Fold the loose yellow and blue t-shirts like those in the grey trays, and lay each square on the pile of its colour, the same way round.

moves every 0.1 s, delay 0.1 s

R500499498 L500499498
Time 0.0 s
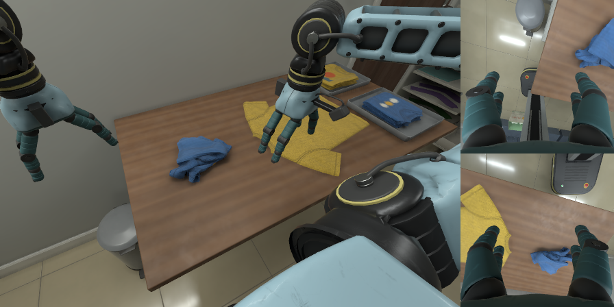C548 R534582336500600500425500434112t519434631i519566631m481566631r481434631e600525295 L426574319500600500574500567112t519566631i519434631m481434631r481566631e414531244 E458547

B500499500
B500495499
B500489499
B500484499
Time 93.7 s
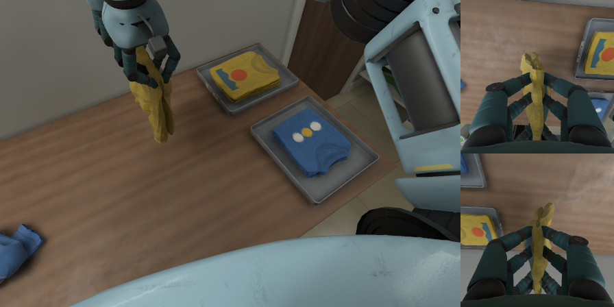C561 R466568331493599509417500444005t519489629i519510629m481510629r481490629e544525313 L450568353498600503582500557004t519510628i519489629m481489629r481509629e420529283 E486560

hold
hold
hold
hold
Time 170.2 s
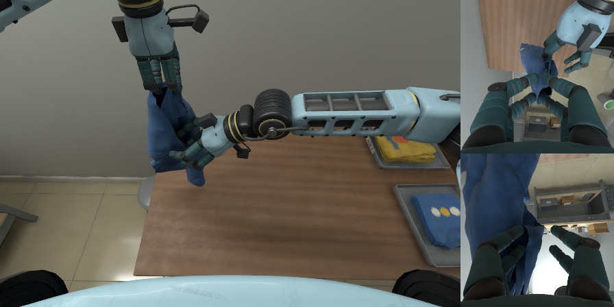C558 R475600316418557507489496401040t519472631i519528631m481528631r481472631e594557296 L471569332501600500510499401000t519510628i519495626m481492628r481508628e408536293 E500557

R501500498
hold
hold
hold
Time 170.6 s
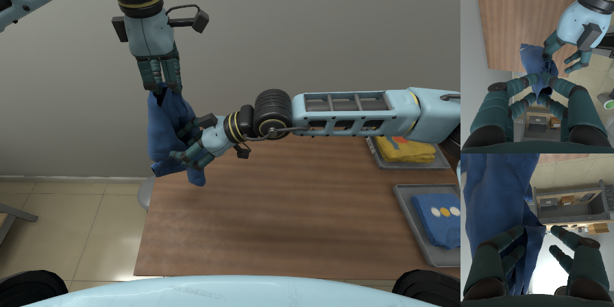C558 R475600316418557507489496401040t519472631i519528631m481528631r481472631e594557295 L471569332501600500510499401000t519510628i519495626m481492628r481508628e408536293 E500557

hold
hold
hold
hold
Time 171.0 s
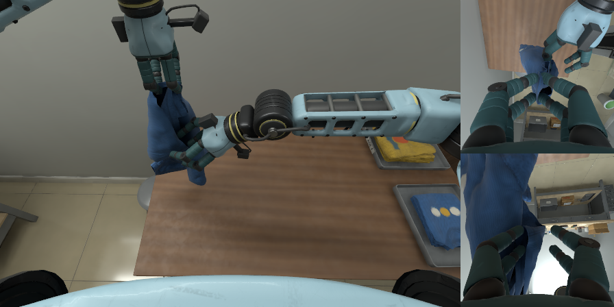C558 R475600316418557507489496401040t519472631i519528631m481528631r481472631e594557295 L471569332501600500510499401000t519510628i519495626m481492628r481508628e408536293 E500557

hold
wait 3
R500499500t500501500i500498500m500498500r500502500
R500498500501499499500t500506499i500490498m500490498r500510498
R500498501t500505500i500495500m500495500r500505500
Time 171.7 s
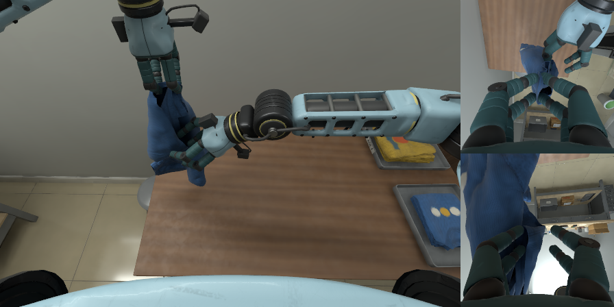C558 R475600316418557507489496401039t519473631i519527631m481527631r481473631e594557295 L471569332501600500510499401000t519510628i519495626m481492628r481508628e408536293 E500557

R500499501t500505499i500493499m500493499r500507499
R500499502500500500500t500513496i500481494m500481494r500519494
Rt500504500i500496500m500496500r500504500
R500500501t500502501i500498501m500498501r500502501
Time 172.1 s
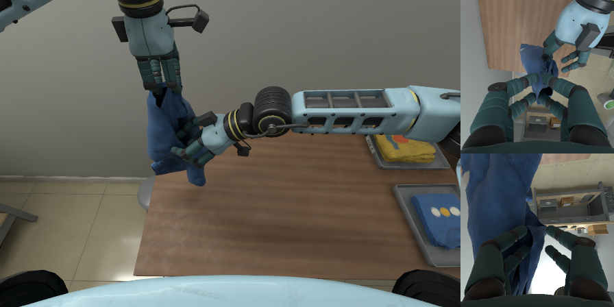C558 R475600317418557507490497401015t519483629i519514629m481514629r481486629e594557296 L471569332501600500510499401000t519510628i519495626m481492628r481508628e408535293 E500557

R500500501i500501502m500501502r500499502
Rt500511496i500483493m500483493r500517493
Rt500521490i500469483m500469483r500531483
Rt500502500i500498500m500498500r500502500
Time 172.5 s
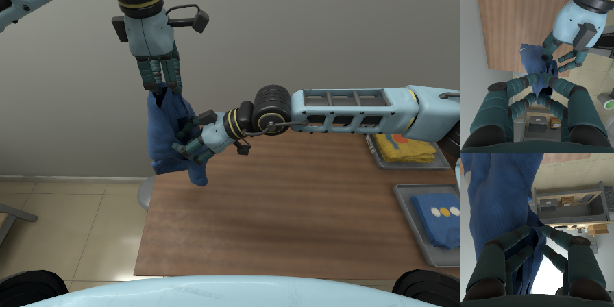C558 R475600318418557507489497401003t519488629i519507628m481508628r481492628e594557296 L471569332501600500510499401000t519510628i519495626m481492628r481508628e408535293 E500557

Rt500503500i500495499m500490496r500510496
Rt500511495i500486492m500479489r500520489
Rt500517491i500477485m500472483r500527483
Rt500519489i500474481m500468478r500532478
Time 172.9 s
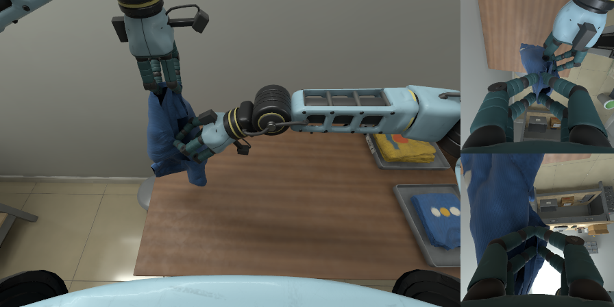C558 R475600318418557507489497401000t519492628i519502626m481507628r481492628e594557296 L471569332501600500510499401000t519510628i519495626m481492628r481508628e408535293 E500557

Rt500519489i500474481m500468477r500532477
hold
Rt500520489m500468476r500532477
hold
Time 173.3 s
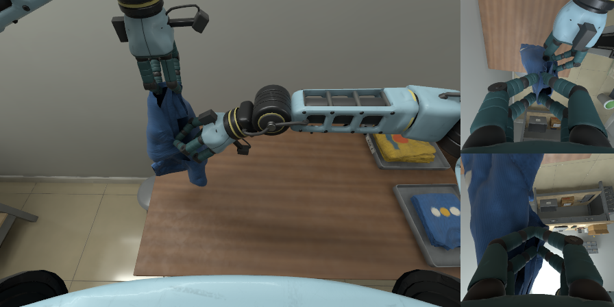C558 R475600318418557507489497401000t519492628i519501626m481507629r481493628e594557296 L471569332501600500510499401000t519510628i519495626m481492628r481508628e408535293 E500557

hold
hold
Rm500467476
hold
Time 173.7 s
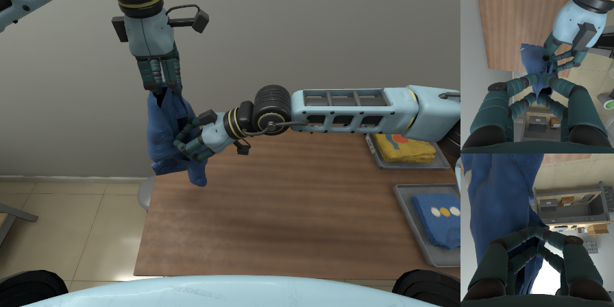C558 R475600318418557507489497401000t519492628i519502626m481507629r481494628e594557296 L471569332501600500510499401000t519510628i519495626m481492628r481508628e408535293 E500557

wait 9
R501499498
R504497498500500499500
R507493497500500498500
R511490496500500496500
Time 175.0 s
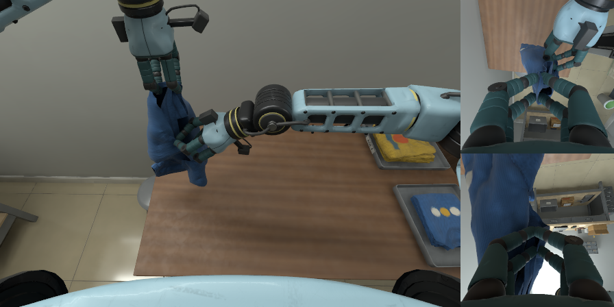C558 R476599318419558507489497401000t519492628i519502626m481507629r481493628e594556295 L471569332501600499510499401000t519510628i519495626m481492628r481508628e408535293 E500557

R513488496500500495500
R514486495500500495500
R514486495500500495500
R513488496500500495500
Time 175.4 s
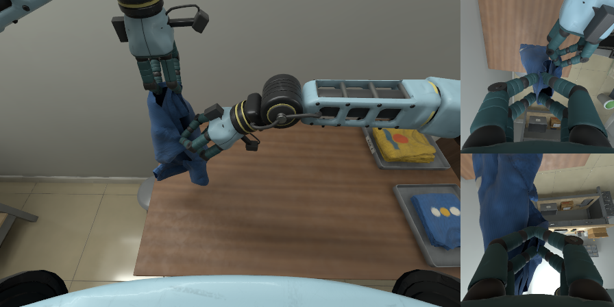C558 R481595317422563507489497401000t519492628i519502626m481507629r481493628e597552294 L471569332501600500510499401000t519510628i519495626m481492628r481508628e408536293 E500557

R511490496500500495500
hold
hold
hold
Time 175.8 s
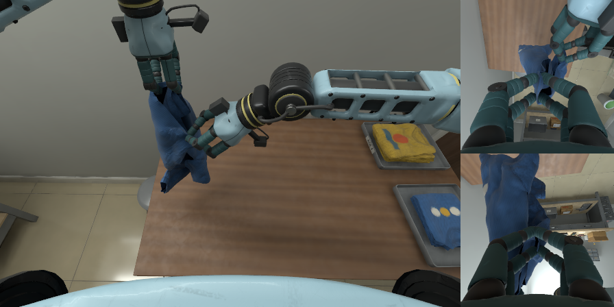C558 R484592316425566507489498401000t519492628i519502626m481507629r481493628e599550293 L471569332501600500510499401000t519510628i519495626m481492628r481508628e408536293 E500557

hold
hold
hold
hold
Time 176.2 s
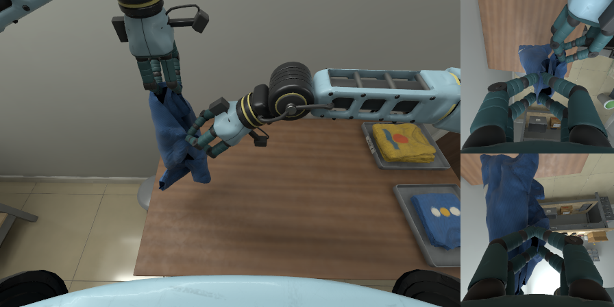C558 R484592316425566507489498401000t519492628i519502626m481507629r481493628e599550293 L471569332501600500510499401000t519510628i519495626m481492628r481508628e408535293 E500557

hold
hold
hold
hold
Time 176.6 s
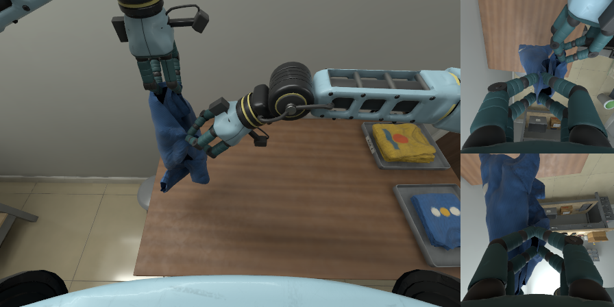C558 R484592316425566507489498401000t519492628i519502626m481507629r481494628e599550293 L471569332501600500510499401000t519510628i519495626m481492628r481508628e408535293 E500557

hold
hold
hold
hold
hold
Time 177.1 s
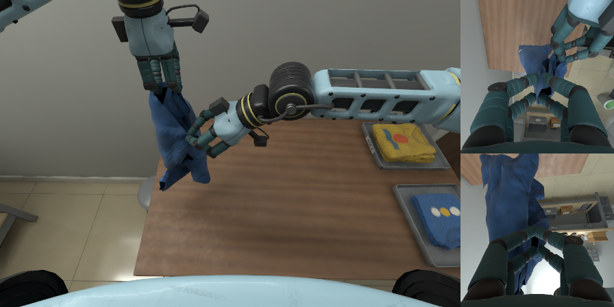C558 R484592316425566507489498401000t519492628i519502626m481507629r481494628e599550293 L471569332501600500510499401000t519510628i519495626m481492628r481508628e408535293 E500557

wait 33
R501499498 L500499498501498501500
L500499498501497501500
R502499498 L500499499500495500500
R502499499500499499500 L501499499500494500500
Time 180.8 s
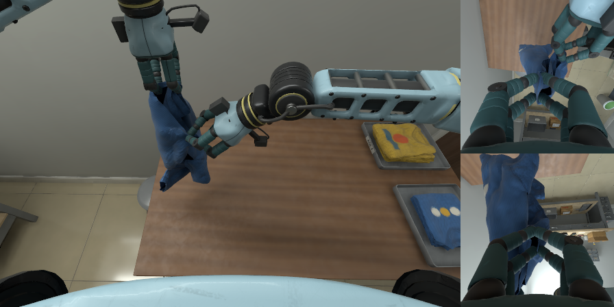C558 R484592316425566507489498401000t519492628i519502626m481507629r481494628e599550293 L471569332500600500512500401000t519510628i519495626m481492628r481508628e408535293 E500557

R503498499 L501500499500493500500
R503498499500499499500 L500500498500492500500
R503498498500499499500 L500499498500490500500
R504498498500499499500 L500499498500489500500
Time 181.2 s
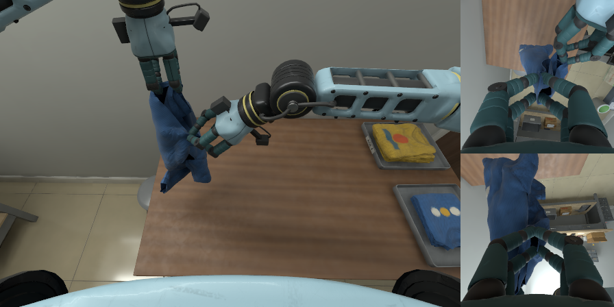C558 R485592316426567506490498401000t519492628i519502626m481507629r481494628e599550292 L471569332500600500521500402000t519510628i519495626m481492628r481508628e408535293 E500557

R504498498500499499500 L500499499500488500500
R505498499500498499500 L500500499500487500500e500496499
R505498499500498498500 L500500499500485500500
R505497499500498498500 L500499498500483500500
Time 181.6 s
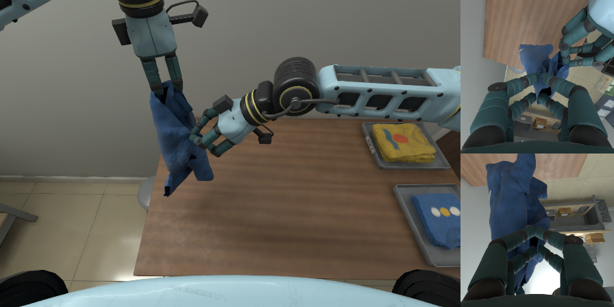C558 R487592316427568505492498400000t519492628i519502626m481507629r481494628e600550292 L471569332500600500536500407000t519510628i519495626m481492628r481508628e408534293 E500557

R505496499500498498500 L501499498500482500500
R506496499500498498500 L501499498500481500500
R506496499500498498500 L501499499500481501500
R506496500500498498500 L500499499500481501500t500479489
